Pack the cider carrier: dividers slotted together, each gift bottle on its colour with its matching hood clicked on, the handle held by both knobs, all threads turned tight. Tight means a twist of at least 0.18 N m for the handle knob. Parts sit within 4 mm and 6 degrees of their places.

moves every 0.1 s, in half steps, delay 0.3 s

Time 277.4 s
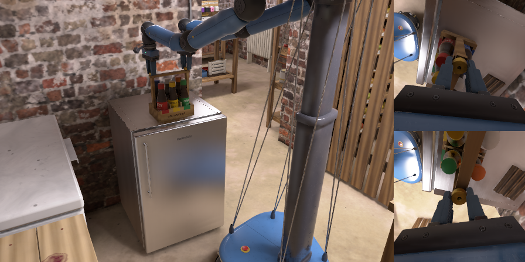C526 R487633713500600500422500563029e558573677 L441634690500600500441500581028e494579632

R496500501498536501500 L498500501500534500500
R497500502501542502500 L498500501500540500500
R497500502501544502500 L498500501500546500500
R497500502500542500500 L500500503500546500500
R498500501500546500500 L500500503500546500500
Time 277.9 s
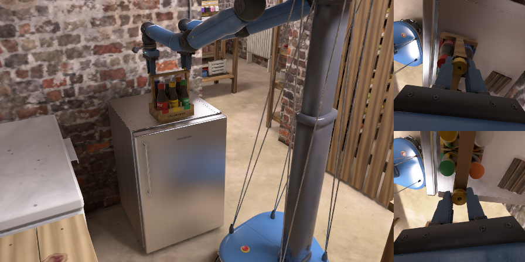C526 R486633713500600500437500578028e558573677 L441634690500600500458500591028e494579632

R500500503500548500500 L498500501500546500500
R500500503500544500500 L498500501500542500500
R500500503500526500500 L501500502500526500500
R500500503500510500500 L501500502
hold
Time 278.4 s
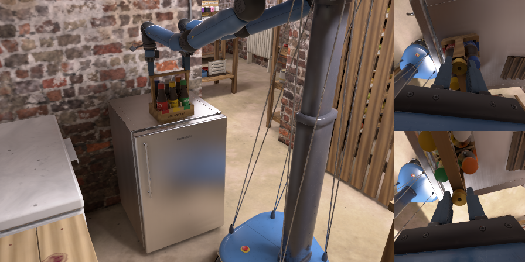C526 R486633713500600500472500596030e557573677 L440634690500600500497500600029e494578632

hold
hold
R501500502500502500510 L501500502502502499510
hold
L501500502500500500500
hold
